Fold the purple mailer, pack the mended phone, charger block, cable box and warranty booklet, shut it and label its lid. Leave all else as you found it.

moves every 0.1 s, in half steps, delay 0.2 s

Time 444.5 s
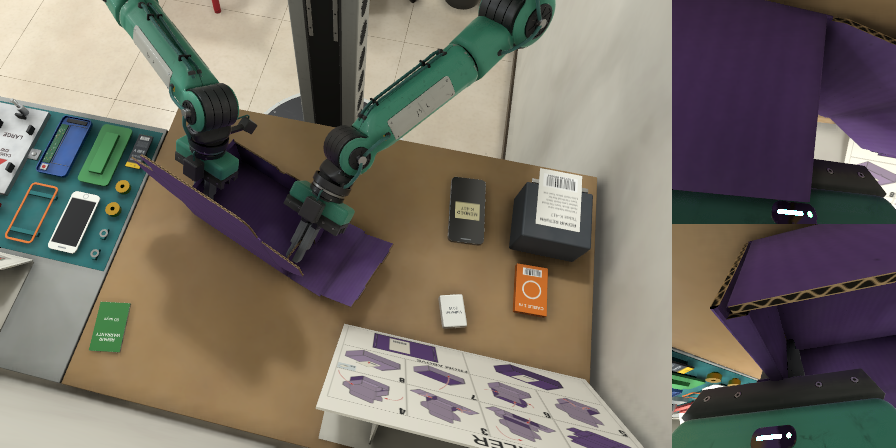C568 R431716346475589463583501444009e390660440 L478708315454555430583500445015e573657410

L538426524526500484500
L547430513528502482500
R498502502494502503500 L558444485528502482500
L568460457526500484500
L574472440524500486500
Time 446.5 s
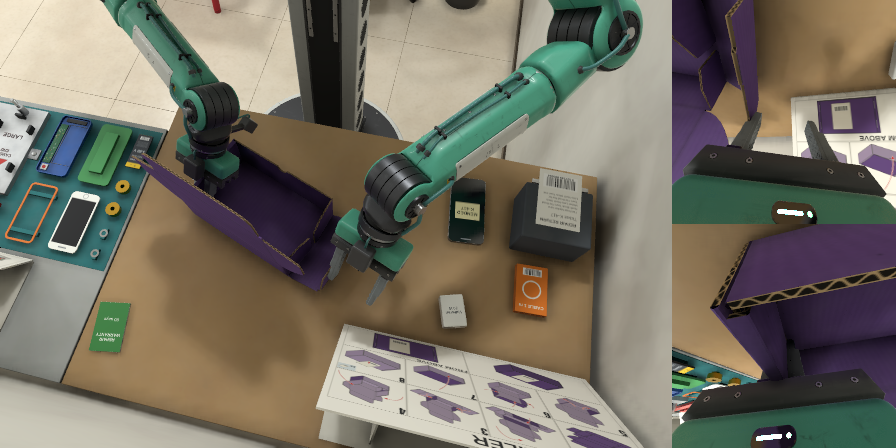C568 R431716346474589462583500445009e389659441 L503694299473587460583500444064e591637379

L440482542
L441488539
L443496539
L447504537
L449512536
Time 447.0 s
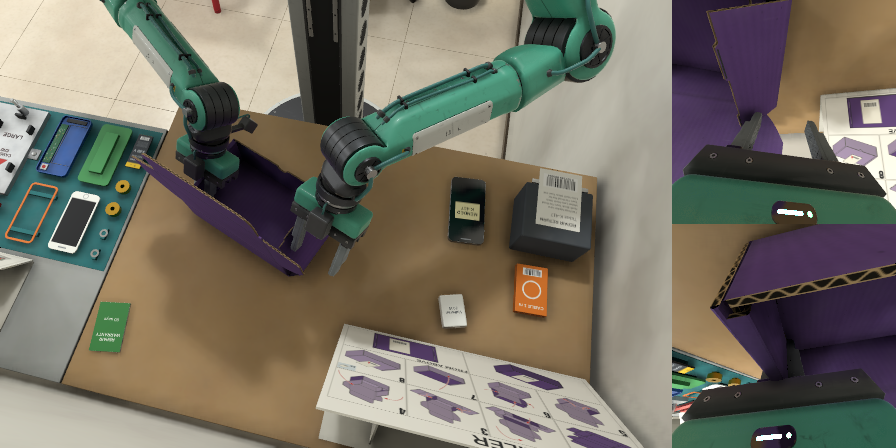C568 R431716346474589462583500445009e389660441 L488688310473587460583500444064e584641379

L453520534
L460534528
L467546523500500500503
L478552517500500500503
L488554512
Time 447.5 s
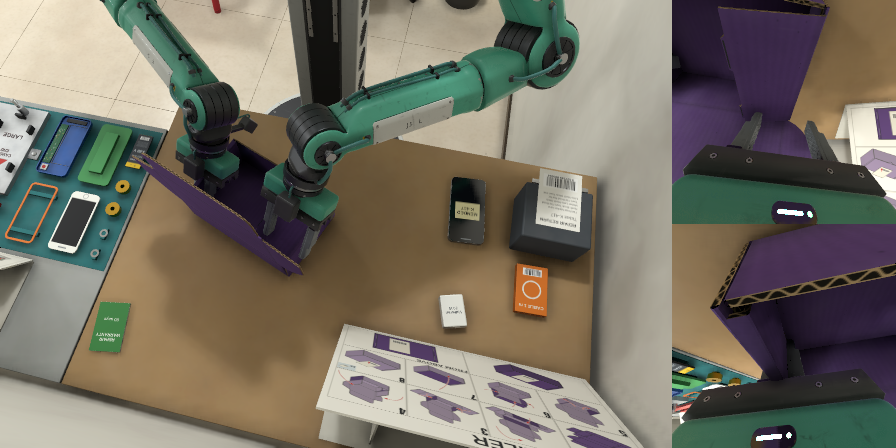C568 R431716347474589462583500444009e389660441 L476694318473587459583500444064e574648381

L500552502
L510548497
L513536492
L515528492500500500493
L517520489
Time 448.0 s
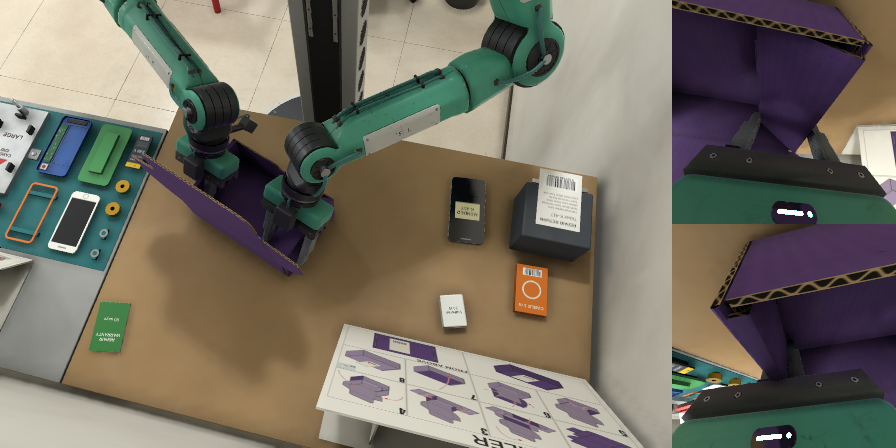C568 R431716347475589462583500444009e389660441 L475708319473587460583500444067e571651385

L522516486500500498485
L516508487
L511498492498500498481
L506494497
L505490495500500498471
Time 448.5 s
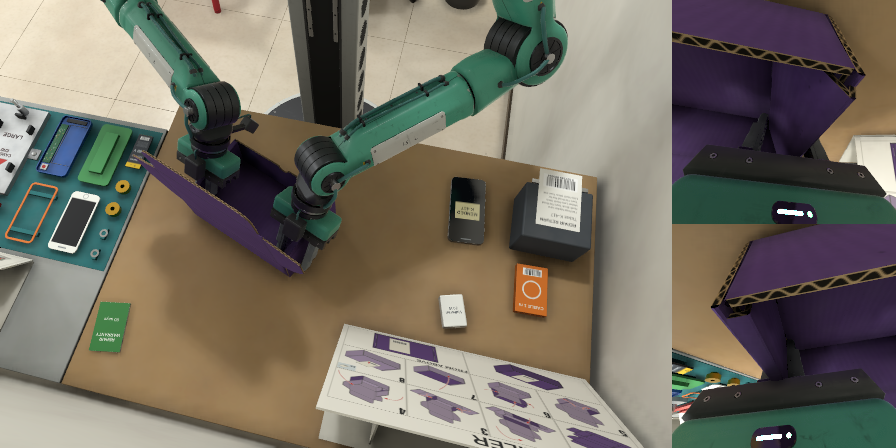C568 R432715346475589461583499444009e389660441 L478713317472588460583501444037e572651385

hold
hold
L497494505500500502500
hold
hold
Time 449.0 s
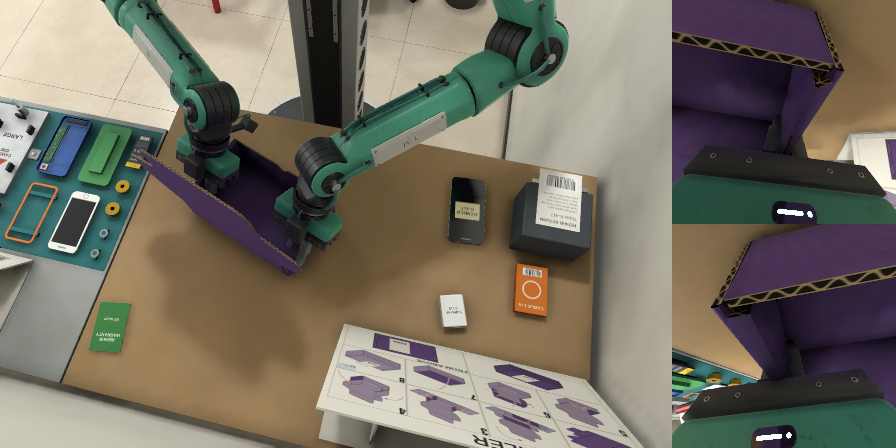C568 R432716347475589461583499444009e389660441 L479712316474588459583498444009e572651385

hold
L495506505503502504506
L495518505e497498496
L497524505e496500499
L497528505e492504503
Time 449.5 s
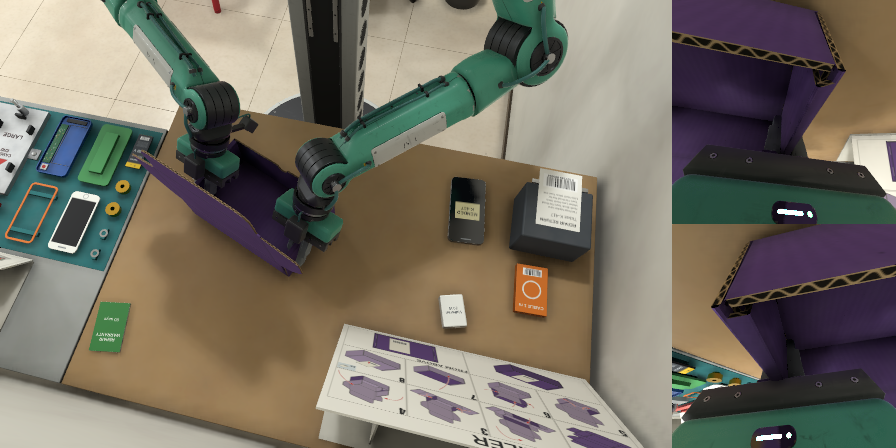C568 R432716347474589462583500444009e389660441 L479713316473588460583500444009e572651385

L497540507e489508506
L499548506
L499548506502500500506
hold
hold
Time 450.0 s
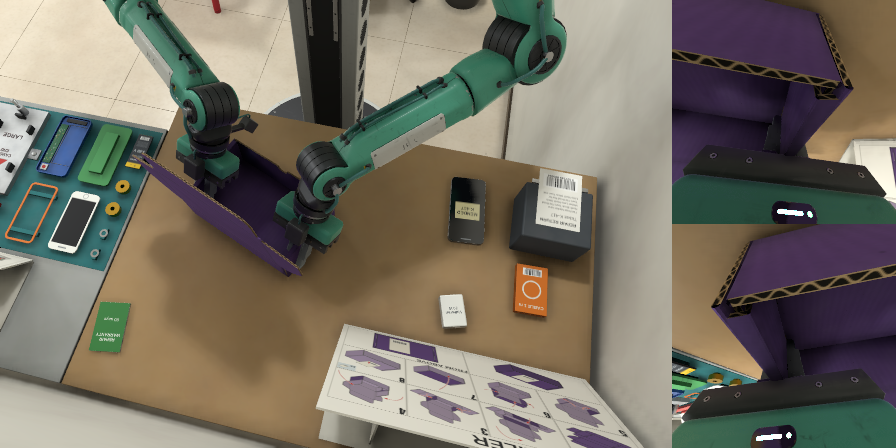C568 R432716347475589463583500444009e390659440 L479716316474588461583500444010e571650385

hold
hold
R497500496493500505521 L497538505496502503521
hold
hold
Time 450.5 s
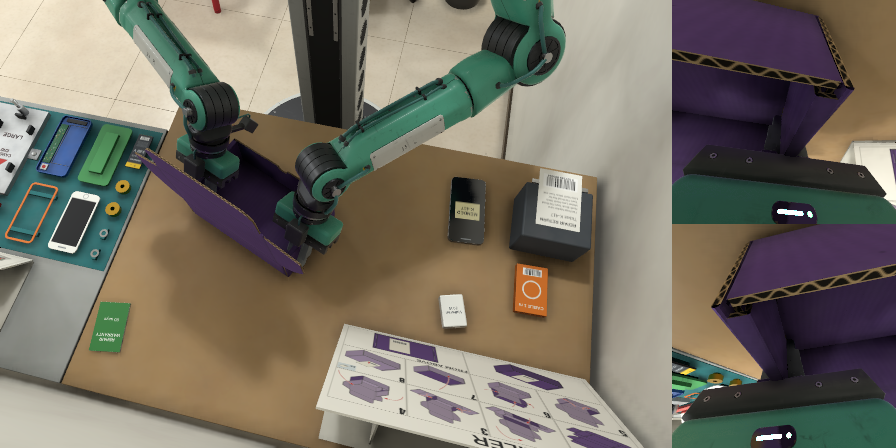C568 R431716347475589463583500444009e390659440 L479716316474589461583500444020e571651384

hold
hold
hold
hold
R503484506502500498500 L501510504496498501500
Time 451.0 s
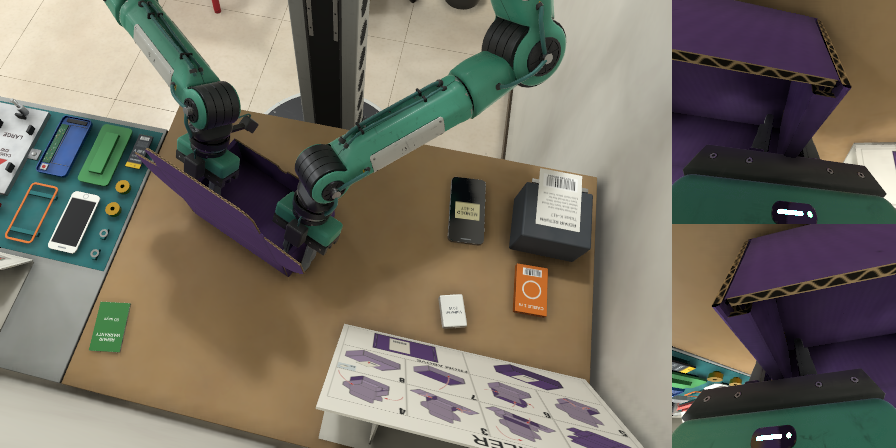C568 R431715347474589462583500444030e390659440 L479716316474589463582500443031e570650383

R508448515511500492500 L506474511503498495500
R511416519517500489500 L509434517507498493500
R514404526518500487500e493492481 L511404521511498492540
R505412536520498487500 L518404524515498490540
R491424546524498486500 L522410523517498489540
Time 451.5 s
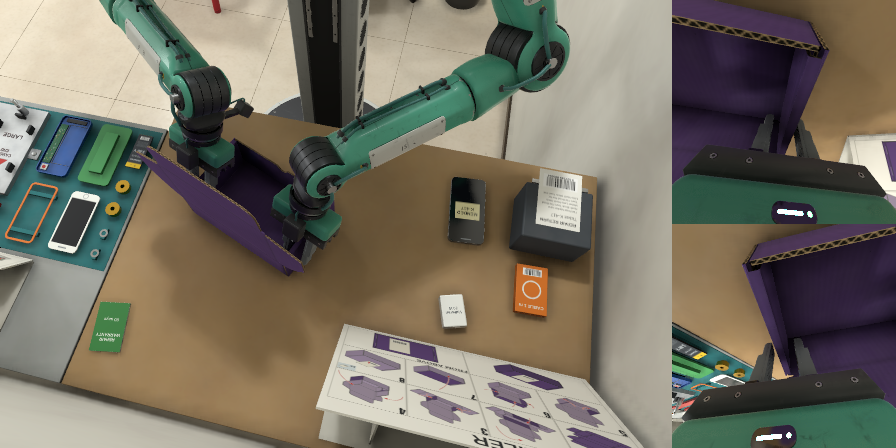C568 R433704349480593470583500444030e389660440 L480708318479593469583500444031e572649382

R472442557526500484500 L542432524517494491533e527474480
R456458568526500484500 L573464525515488494500
R447468577524500486500 L591486524514484496500
R447472579524500486500 L595494526512484498500
R460478559519500489500 L572494519508488499500
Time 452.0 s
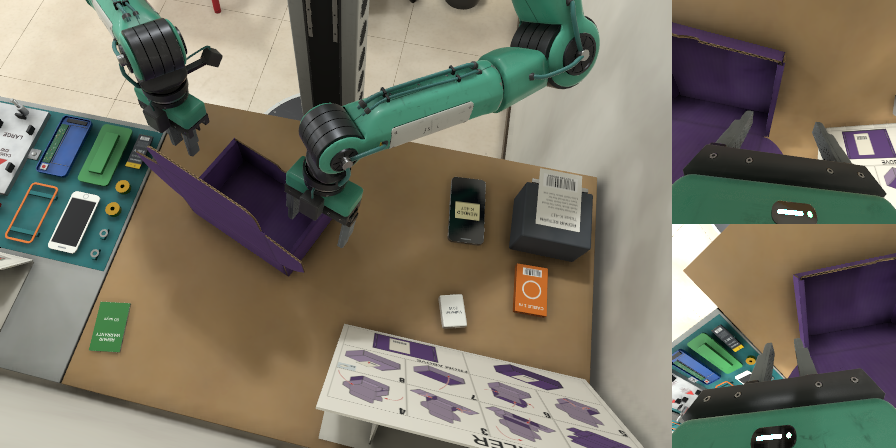C568 R427688363494599490583500444030e384658443 L493691324488598482586501450089e579643378

R482490527 L532498509
hold
L498500498
hold
hold
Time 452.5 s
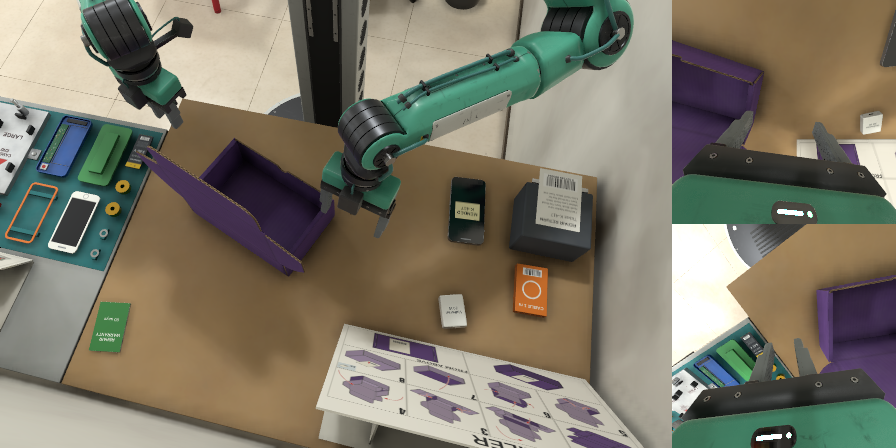C568 R421684373500600500583500444030e378656450 L505691327490598486590503456089e590639382

hold
L501500504
R500500502
hold
hold
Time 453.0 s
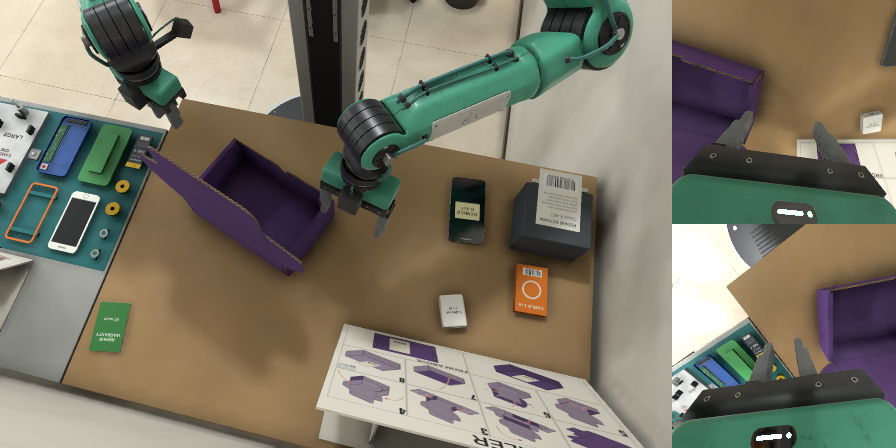C568 R421684373500600500583500444030e378656450 L505691327490598486590503456089e590639382

hold
L505500505500498500500
L519506507502494500500
L538514512506492499500e516504528
L557522517508488501500e523506545
L576528523510484500500e531502556
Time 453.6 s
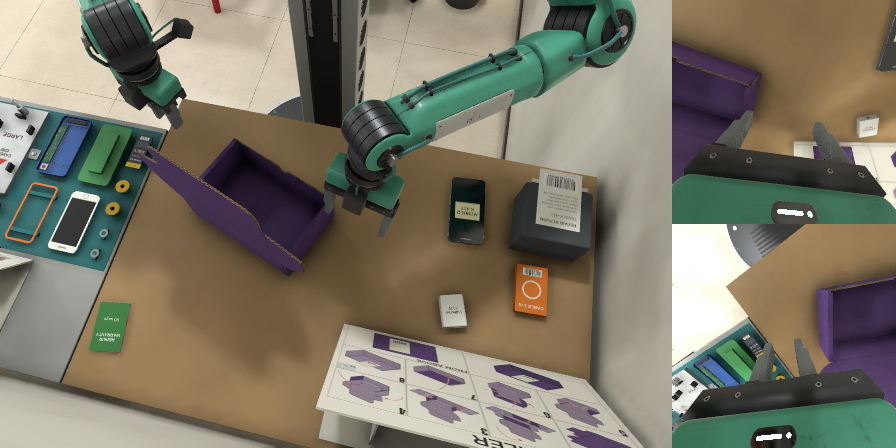C568 R421684373500600500583500444030e378656450 L507692328491599487591503458089e591639383

L591528526510480498500e538496563
L602528533510480497500e541492569
L609526536509480495500e541486571
L611522536509480495500e541482569
L608516534507480493500e538478563
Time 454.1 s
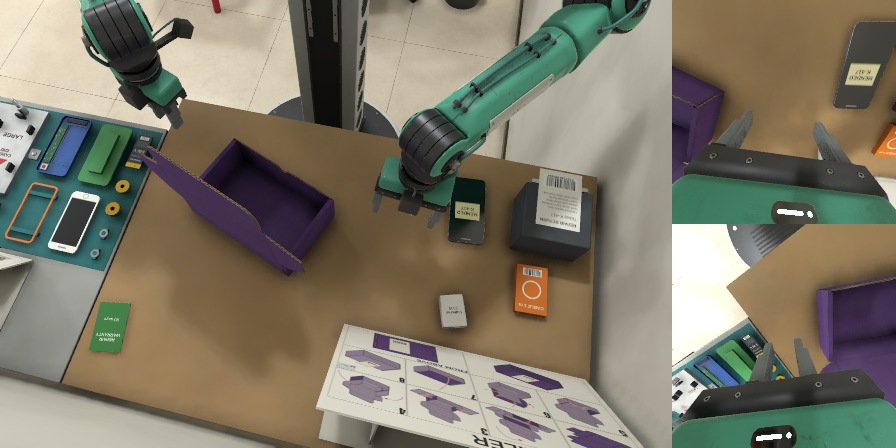C568 R421684373500600500583500444030e378656450 L530699334493600494596505474089e600639399

L598510531505484493500e535476555
L581504528505488493500e527478544
L562502523503490495500e521482531
L541500516501494496500e513488520
L520498509
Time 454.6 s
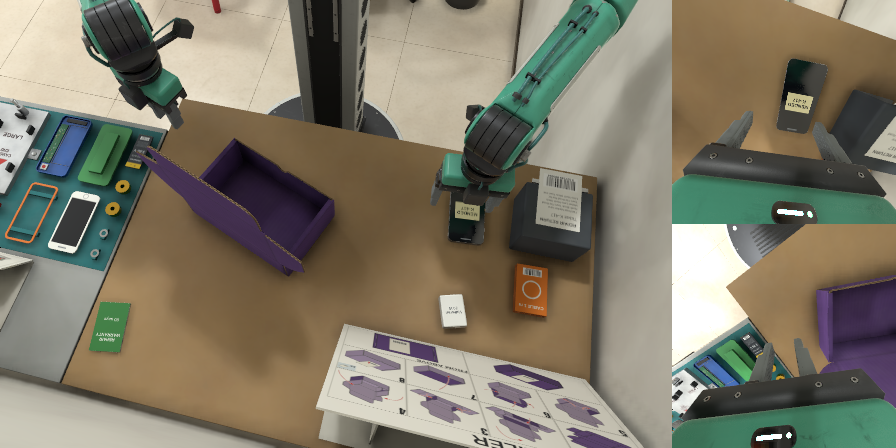C568 R421684373500600500583500444030e378656450 L556702341499600500599501489089e610633414

hold
hold
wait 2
L498498502500498500500
L498498500
hold
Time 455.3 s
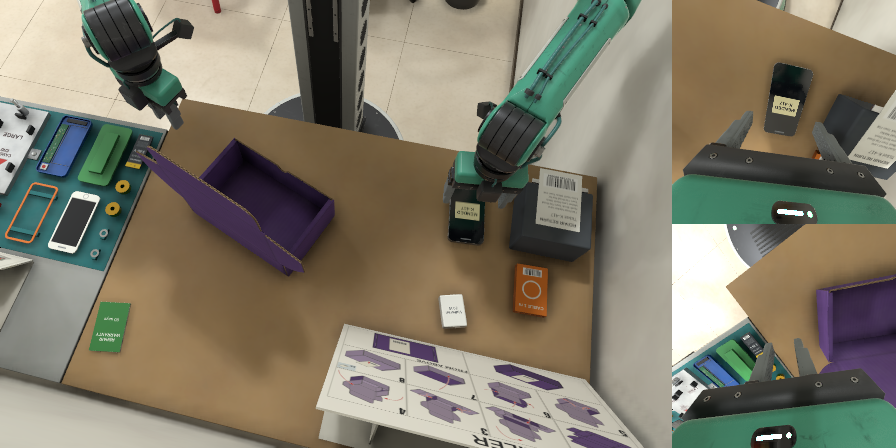C568 R421684372500600500583500444030e378656450 L560703342500600500600500490089e612631417

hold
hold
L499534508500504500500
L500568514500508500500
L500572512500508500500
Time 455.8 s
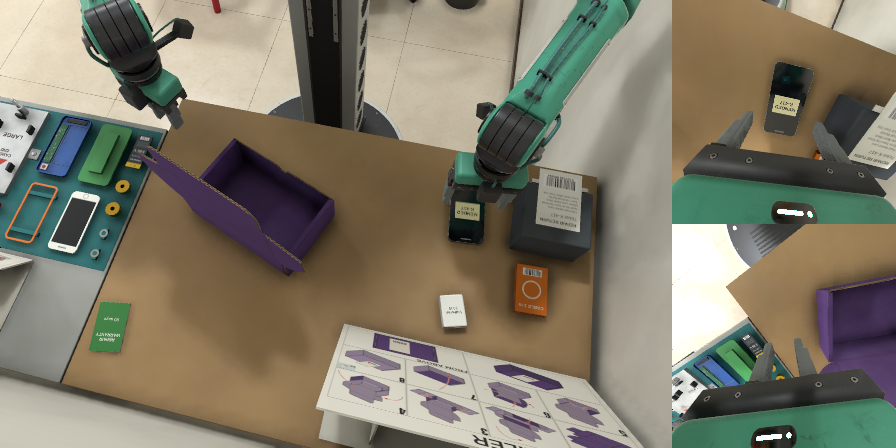C568 R421684373500600500583500444030e378656450 L560703342500600500600500491089e612631417

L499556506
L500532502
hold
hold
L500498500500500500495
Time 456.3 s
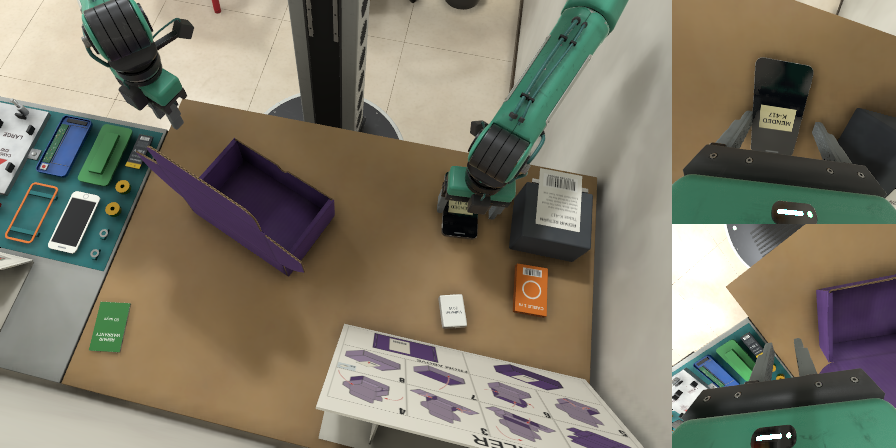C568 R421684373500600500583500444030e378656450 L560718344500600500599500487089e608635419

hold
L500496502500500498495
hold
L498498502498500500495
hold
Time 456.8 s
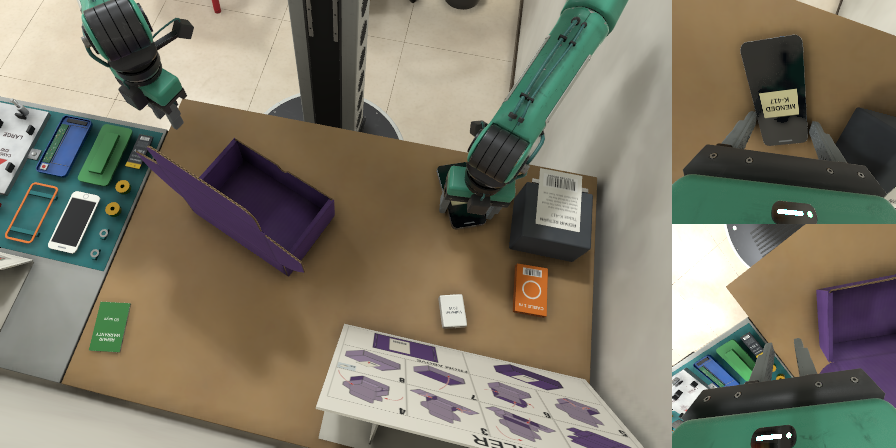C568 R421684373500600500583500444030e378656450 L560718344500600500599500487079e608635418

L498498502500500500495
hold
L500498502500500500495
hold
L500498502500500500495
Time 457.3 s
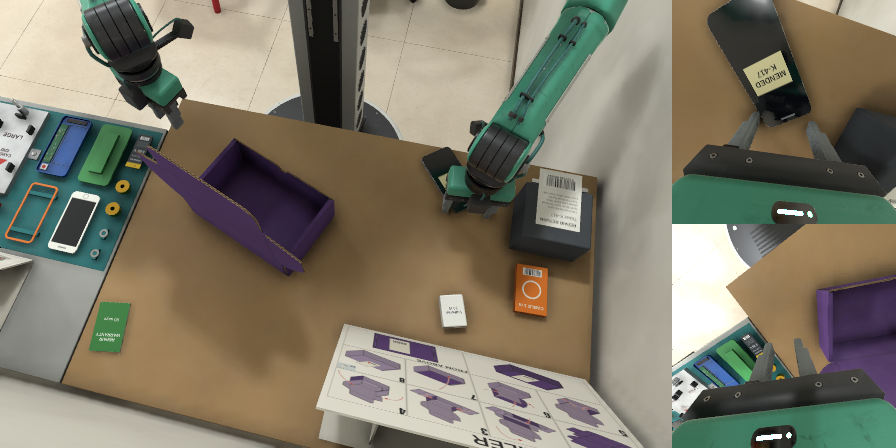C568 R421684373500600500583500444030e378656450 L560718344500600500599500487065e608635418

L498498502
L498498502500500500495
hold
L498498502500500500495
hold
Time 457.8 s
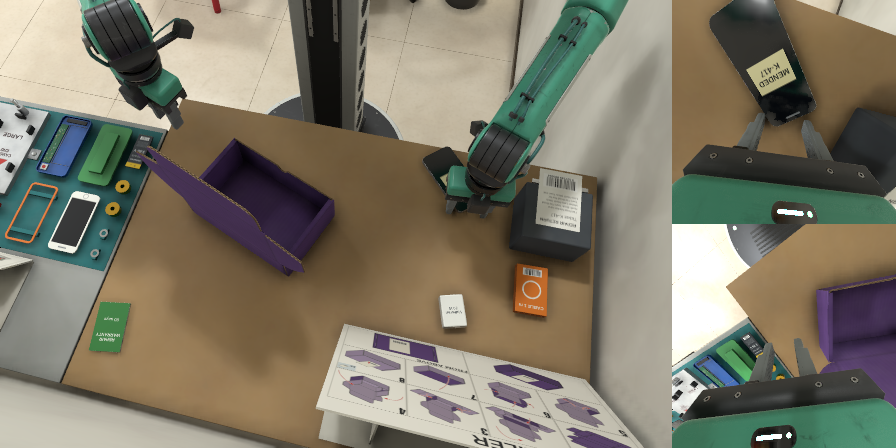C568 R421684373500600500583500444030e378656450 L560718344500600500599500487055e608635418

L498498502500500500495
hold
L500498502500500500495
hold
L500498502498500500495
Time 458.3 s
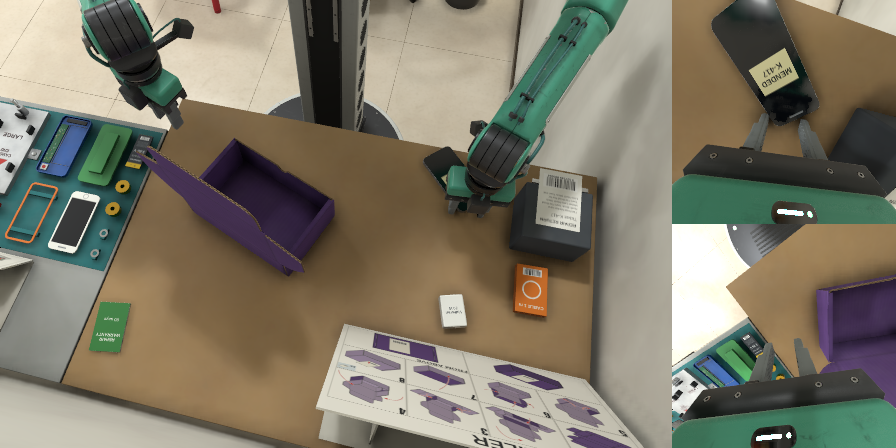C568 R421684373500600500583500444030e378656450 L560718344500600500599500487040e608635418

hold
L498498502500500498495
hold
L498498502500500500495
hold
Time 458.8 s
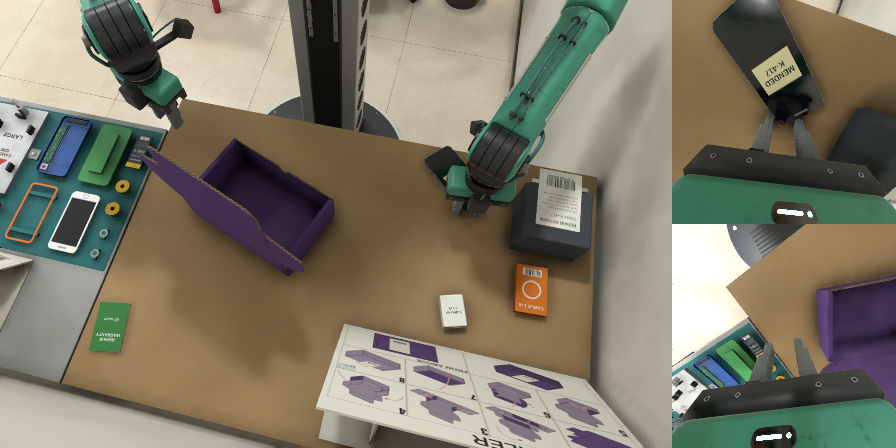C568 R421684373500600500583500444030e378656450 L560718344500600500599500487030e608635419

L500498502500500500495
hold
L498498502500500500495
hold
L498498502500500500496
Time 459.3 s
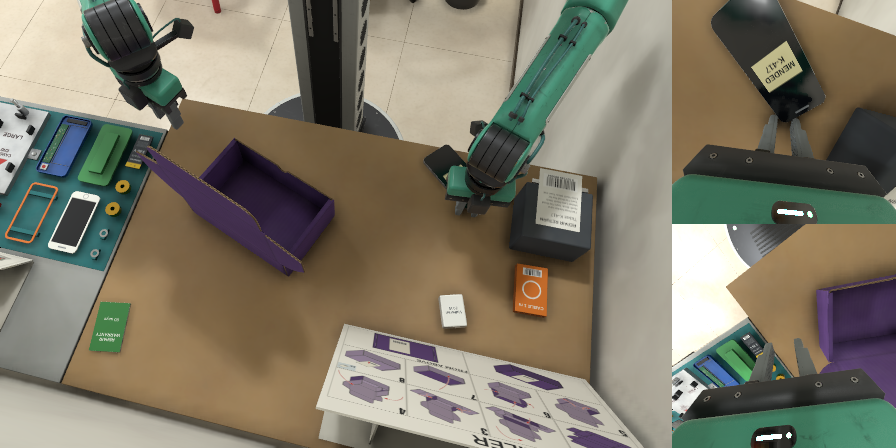C568 R421684373500600500583500444030e378656450 L560718344500600500599500487015e608635418

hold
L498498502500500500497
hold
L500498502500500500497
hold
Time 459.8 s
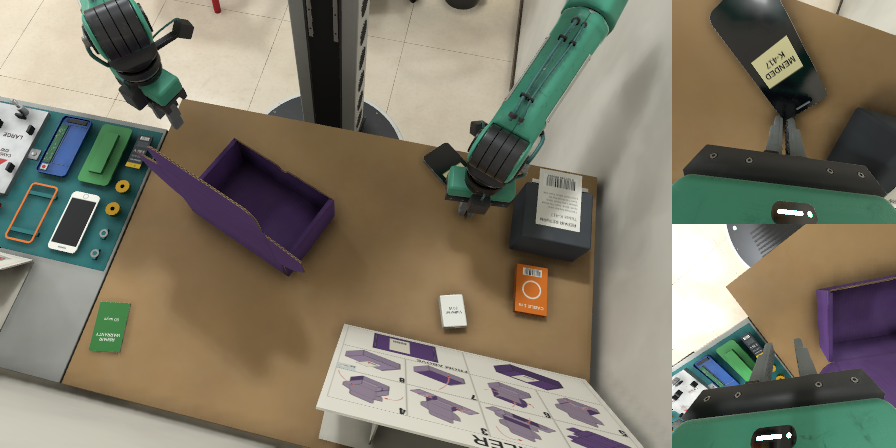C568 R421684373500600500583500444030e378656450 L560718344500600500599500487006e608635418

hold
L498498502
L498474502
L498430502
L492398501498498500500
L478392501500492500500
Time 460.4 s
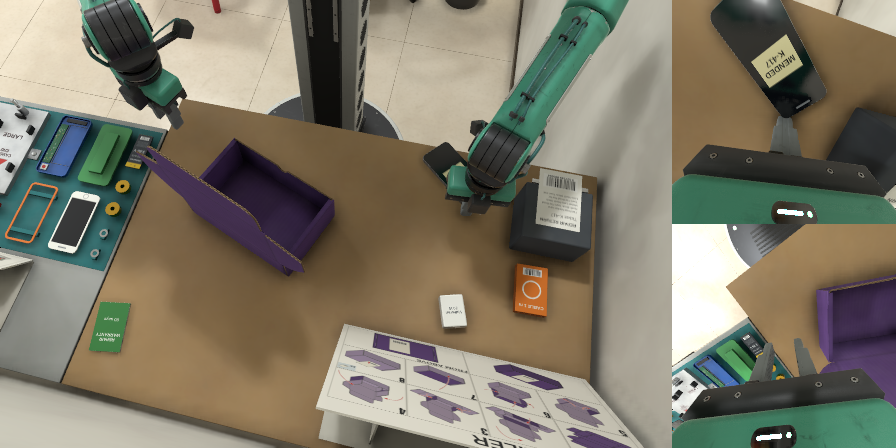C568 R421684372500600500583500444030e378656450 L560716344500600500599500487000e609635418

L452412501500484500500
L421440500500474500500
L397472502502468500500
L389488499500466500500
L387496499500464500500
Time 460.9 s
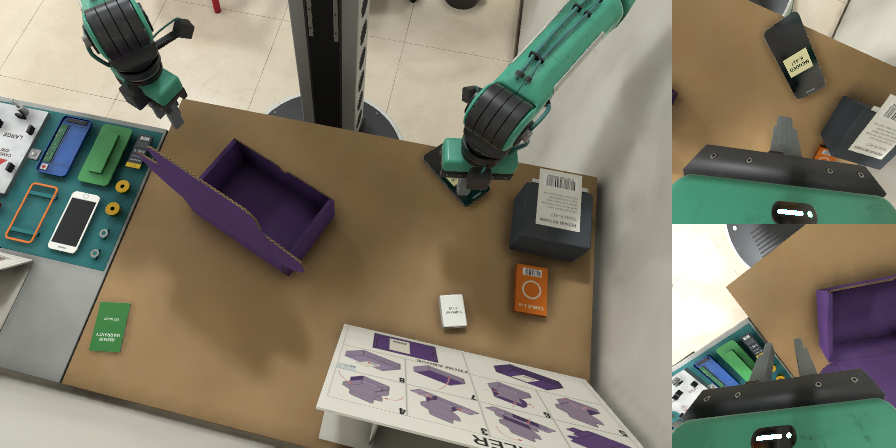C568 R421684373500600500583500444030e378656450 L551693344500600500600500498000e610634415

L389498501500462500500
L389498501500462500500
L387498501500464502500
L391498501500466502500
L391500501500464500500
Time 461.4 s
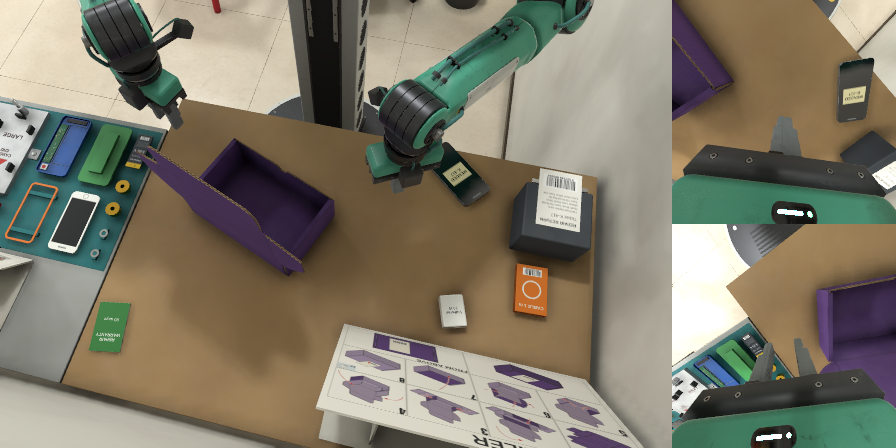C568 R421684373500600500583500444030e378656450 L521692344500600500595499531000e584652410

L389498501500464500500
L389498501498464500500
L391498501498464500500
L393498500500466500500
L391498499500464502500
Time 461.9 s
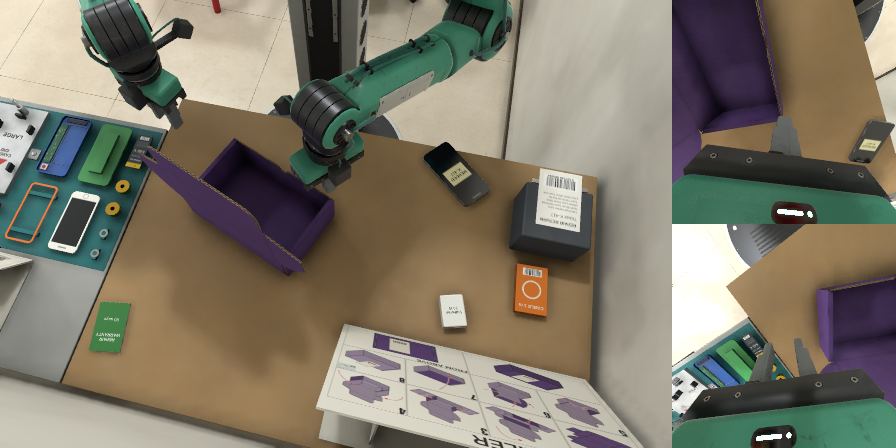C568 R421684373500600500583500444030e378656450 L491692343500600500579500561000e554662407

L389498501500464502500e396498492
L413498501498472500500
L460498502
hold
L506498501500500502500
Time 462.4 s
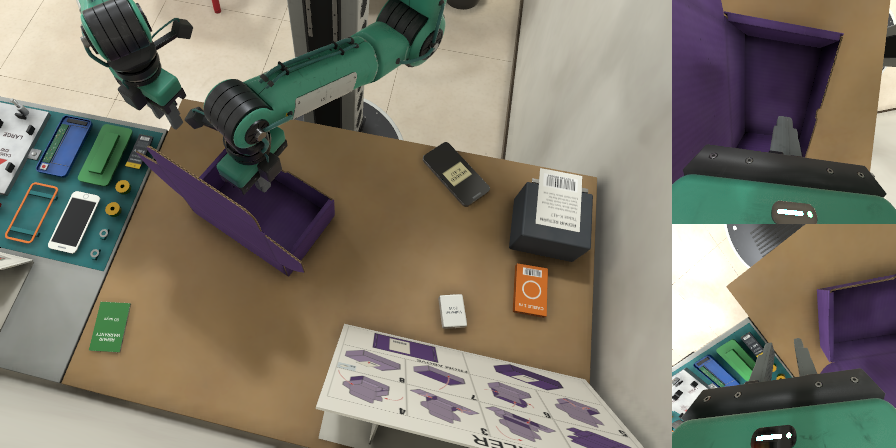C568 R421684373500600500583500444030e378656450 L464692343501600500557499582000e527663405

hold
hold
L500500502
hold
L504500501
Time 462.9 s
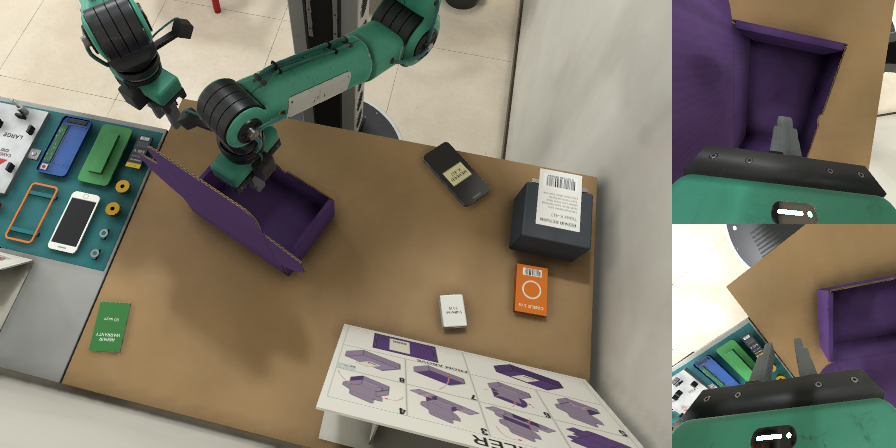C568 R421684373500600500583500444030e378656450 L463692343500600500556500583000e526662406

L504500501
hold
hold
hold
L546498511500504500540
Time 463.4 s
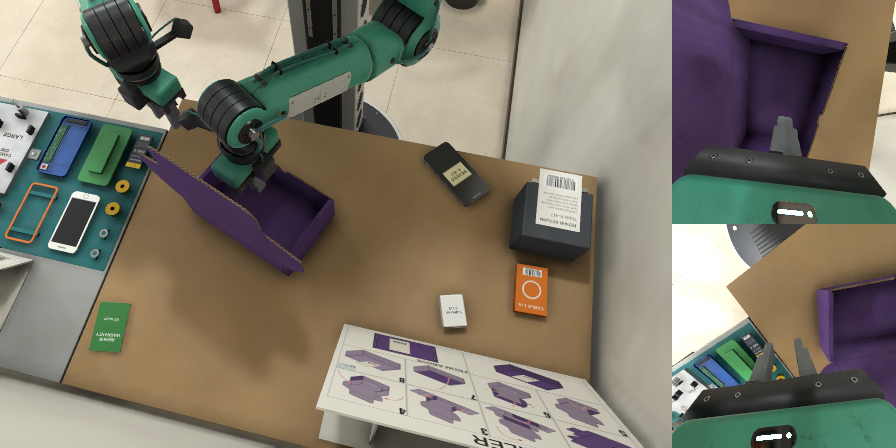C568 R421684373500600500583500444030e378656450 L463692343500600500556500583000e527662406

L590498521500510500540
L609500526500512500540
L609500528500512500540e596502532
L607500526500512500540e598496531
L607498524500512500524e596490534
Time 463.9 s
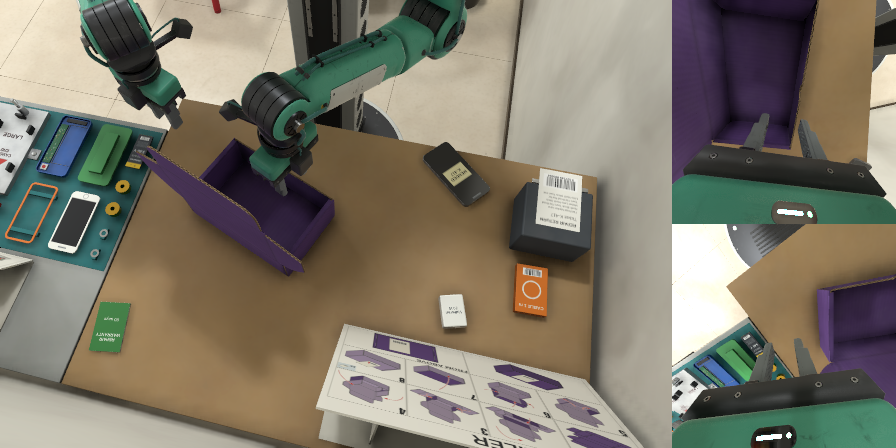C568 R421684373500600500583500444030e378656450 L480692347500600500562500579054e539664411

L605498526500512500500e595484536
L605500526500512498500
L605500526500512498500
L605498526500512500500
L605498526500512500500
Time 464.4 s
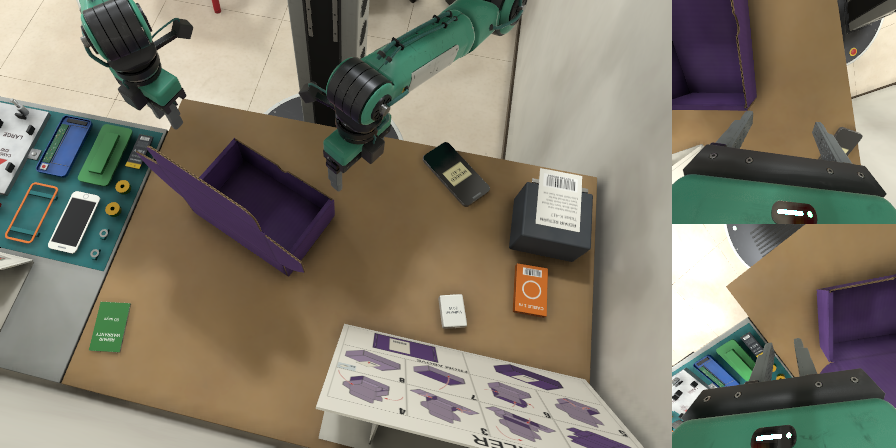C568 R421684373500600500583500444030e378656450 L509692353500600500570500571089e565661420

L605500526500512498500
L607500526500512498500
L605498526500512500500
L605502526500512500500
L599510525500512498500e573436541
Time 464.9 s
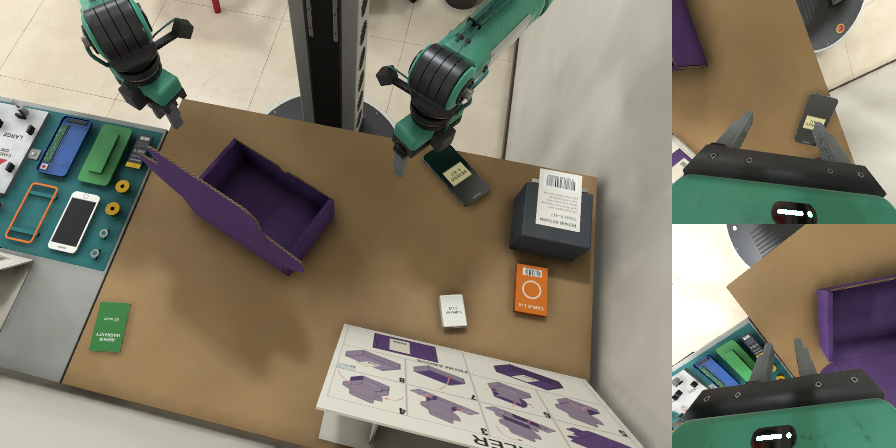C568 R421684373500600500583500444030e378656450 L537692359500600500578500563089e590649433

L574540519500508498500
L545566513500506500500
L519550507
hold
hold
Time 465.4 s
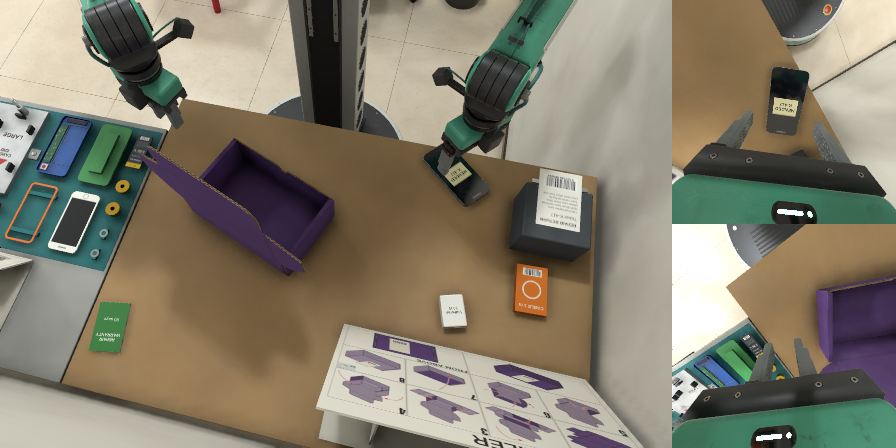C568 R421684373500600500583500444030e378657450 L557702364499600500583500556089e604637443

hold
hold
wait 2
L498496502
hold
L498498502
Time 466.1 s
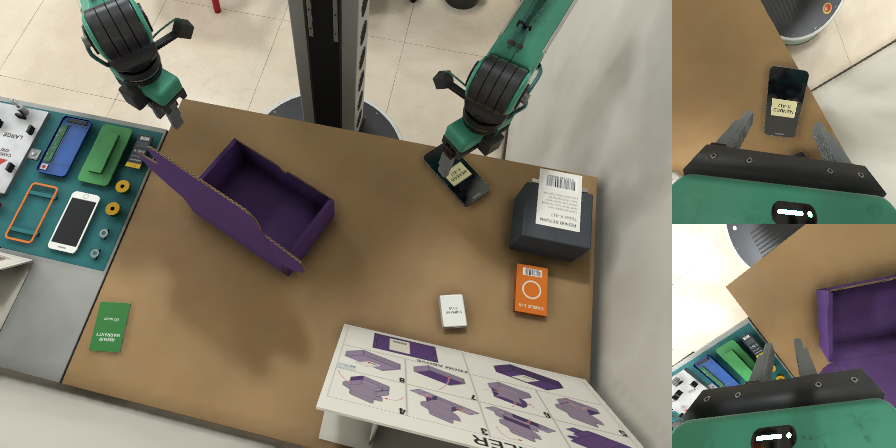C568 R421684373500600500583500444030e378657450 L557702364500600500583500556089e604637443

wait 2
L498536502500496500500
L496570503500494500500
L496576503
L496558503
L498534502
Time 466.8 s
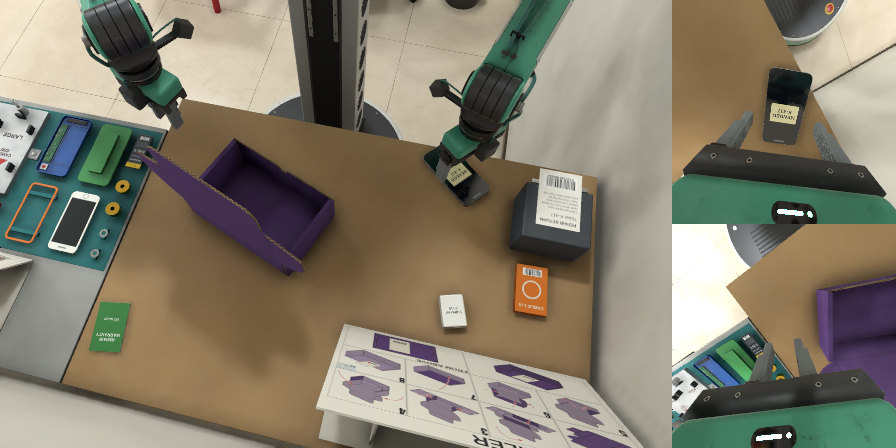C568 R421684373500600500583500444030e378657450 L557710364500600500581500558089e601639444

hold
L500500502500500500495
hold
L500500502500498500495
hold
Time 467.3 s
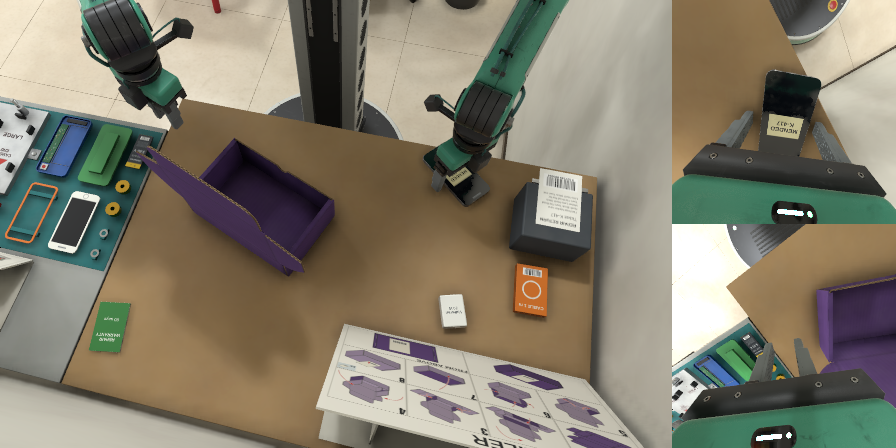C568 R421684373500600500583500444030e378657450 L556718364500600500581500559086e599641444

L500500502498500500495
hold
L500502502500500500495
hold
L498500502500500500495
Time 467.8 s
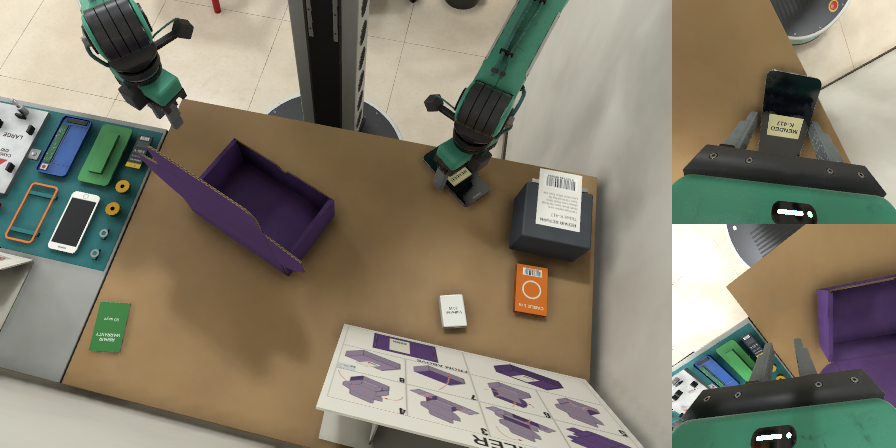C568 R421684373500600500583500444030e378657450 L556718364500600500581500559076e599641444

hold
L498500502498500500495
hold
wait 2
L498456502
L498410500
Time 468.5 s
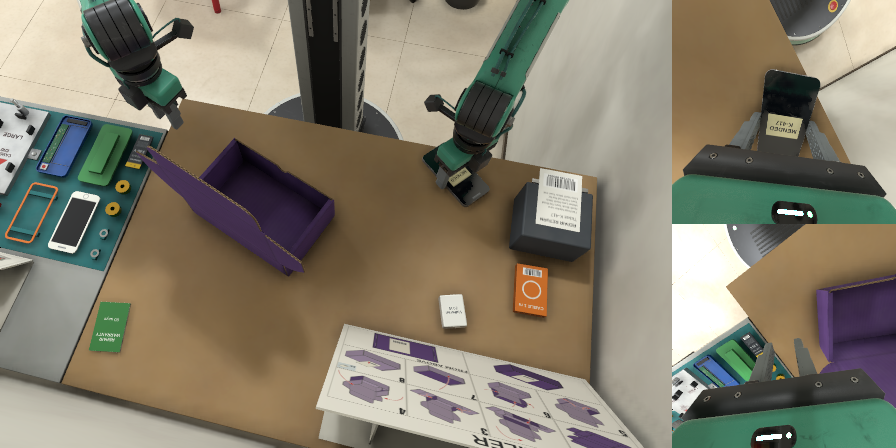C568 R421684373500600500583500444030e378657450 L556718364500600500581500559067e598641444

L488390500500498500500
L473396496e511494478
L442422489500494500500e484522462
L414450481500490500500e456548448
L397476477500488500500e431562444
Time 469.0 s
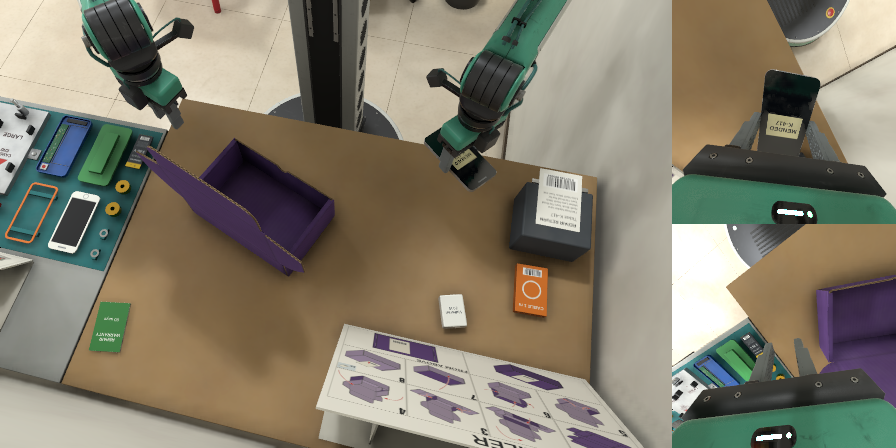C568 R421684373500600500583500444030e378656450 L554698364500600500580501560067e602639443

L393492476500490500500
L393498478500490500500
L391498476500488502500
L393498478500488502500
L393498478500490500500
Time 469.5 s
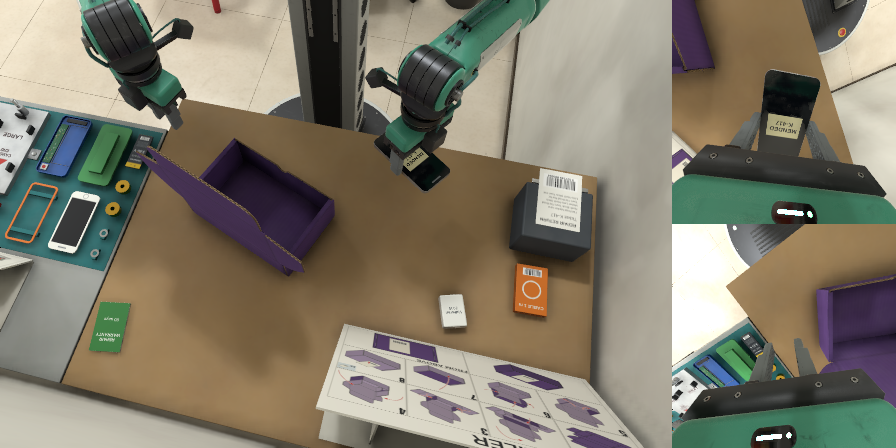C568 R421684372500600500583500444030e378657450 L528692358500600500574500567067e584653429

L391496476498490500500
L393496476498488502500
L393498478500488502500e406516456
L393498478500488500500e406510456
L395496478500490500500e407504460
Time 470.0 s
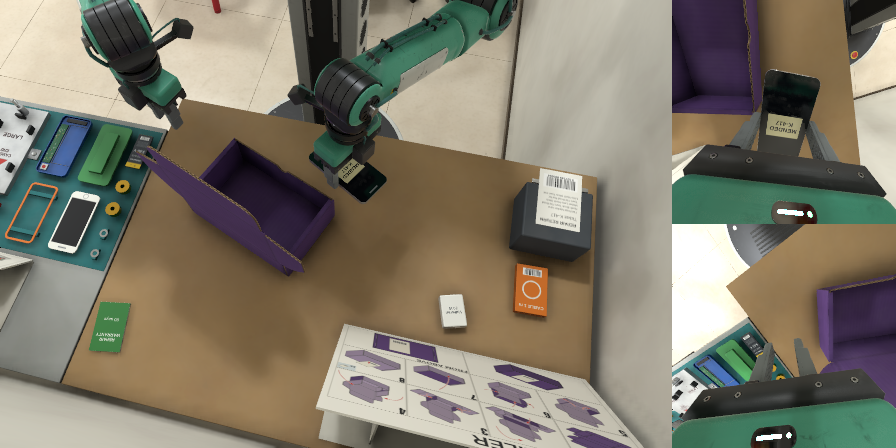C568 R421684372500600500583500444030e378657450 L499692351500600500567500575067e559662418

L395496478500490502500e407500462
L395498478498488502500e409496463
L402498479498490500500
L439496487498494500500
hold
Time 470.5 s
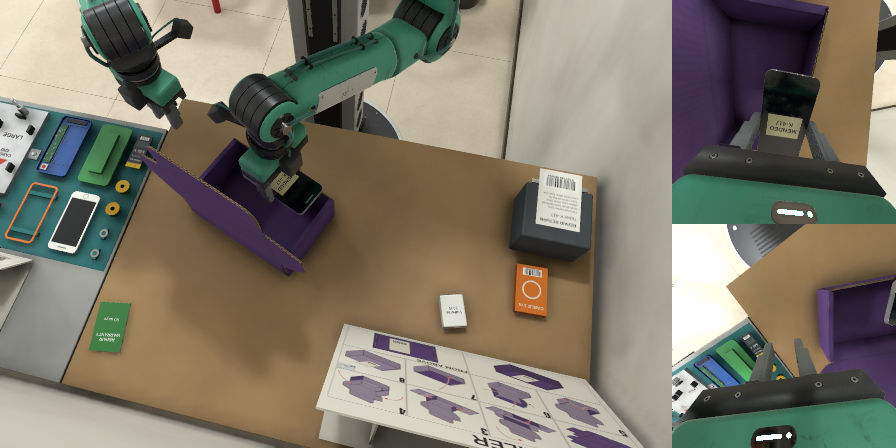C568 R421684373500600500583500444030e378656450 L471692345500600500558500581067e534663408

hold
L507498503
hold
hold
L502498500
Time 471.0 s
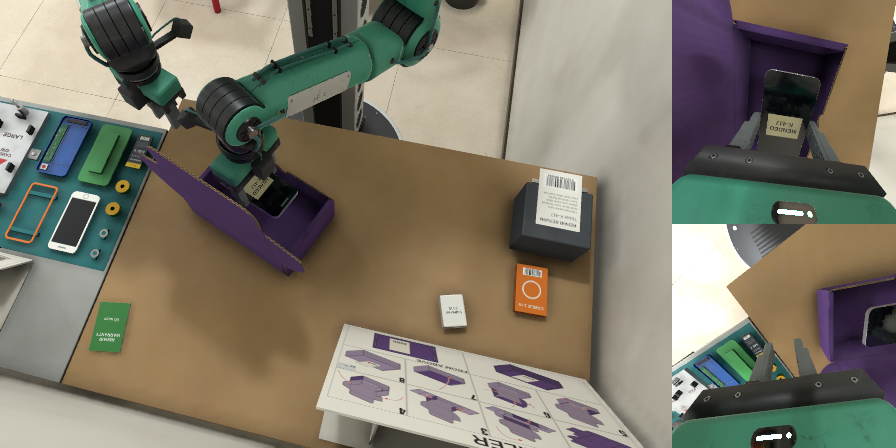C568 R421684373500600500583500444030e378657450 L463692343500600499556501583067e527663405

L504498501
L504498501
hold
L502498502
hold
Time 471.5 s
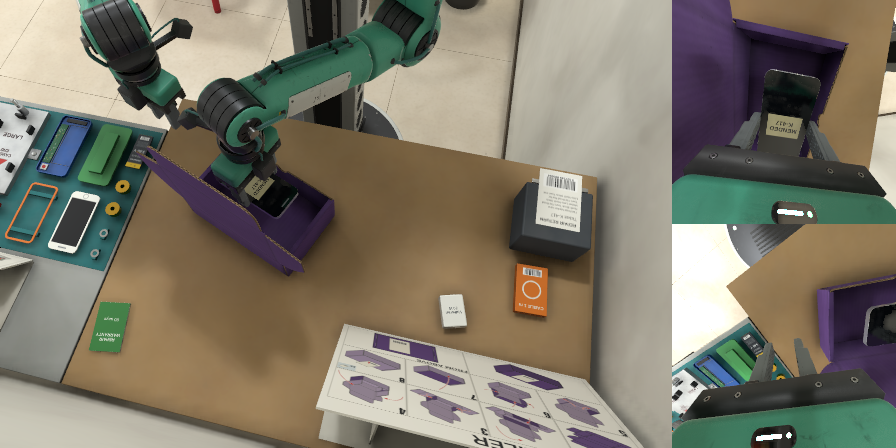C568 R421684373500600500583500444030e378657450 L463692343500600499556500583067e527663405

L502520500
L505558495
L505586495
L504592497
L502580500
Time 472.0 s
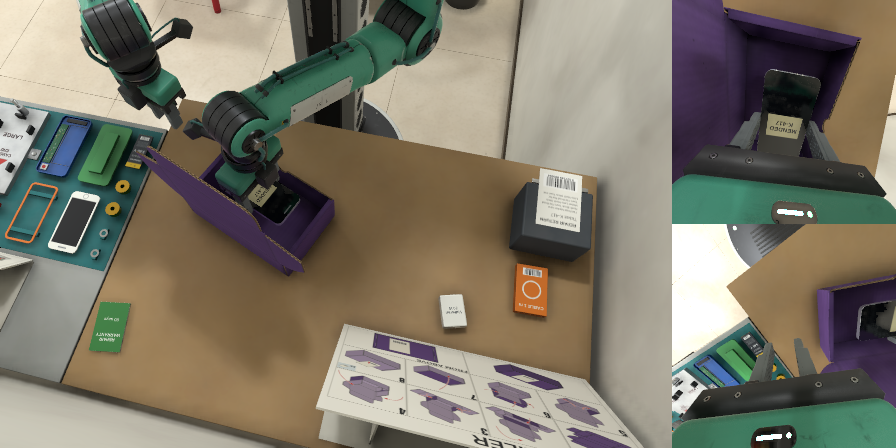C568 R421684373500600500583500444030e378657450 L463700342500600500556500583067e528663406

L502560502e506500499
L501536504
L502512502
L502500502500500500513
hold
